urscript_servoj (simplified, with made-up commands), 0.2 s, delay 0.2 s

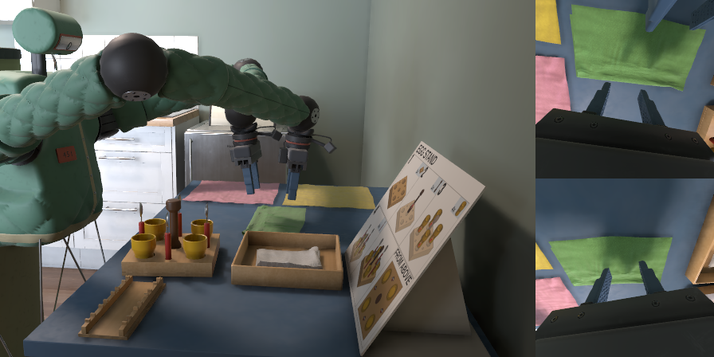R joints 113 23 -112 94 -65 79 49, 778 4 93, -11 -1 -99, 26 -97 -1, 49. L joints 111 34 -105 119 93 -79 82, 666 44 90, 16 2 -99, -1 -100 -2, 49. Torso joints 462. Base. Camera 994 -1276 419, -21 95 -22, 98 22 2
right: servoj([1.9654, 0.3969, -1.9613, 1.6409, -1.1325, 1.3824, 0.8513])
right: rq_move(142)
left: servoj([1.9305, 0.6019, -1.8326, 2.0796, 1.6300, -1.3841, 1.4376])
left: rq_move(142)
set_torso([0.462])
set_base([0.000, 0.000, 0.0000])

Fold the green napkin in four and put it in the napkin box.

right: servoj([1.9319, 0.3290, -1.9978, 1.6060, -1.1119, 1.3344, 1.0048])
left: servoj([1.8835, 0.5631, -1.8662, 2.0328, 1.6007, -1.3367, 1.5587])
set_torso([0.463])
set_base([0.000, 0.000, 0.0001])
